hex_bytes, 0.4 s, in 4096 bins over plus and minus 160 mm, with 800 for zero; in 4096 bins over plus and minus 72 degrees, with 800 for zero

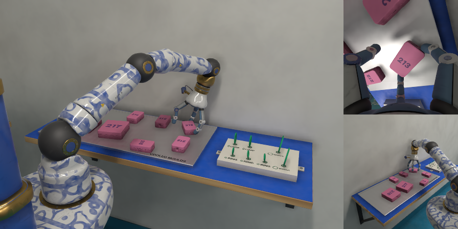R 65 554 1174, -34 94 -6, 92 35 15, 96, tips 0 -57 147, 49 28 146, -48 27 146. Base. Camera 584, 0 40 92, 100 0 0

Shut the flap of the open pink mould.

8007ED7C78008008005618007EB80181680D7FE7E480F7FF800800800
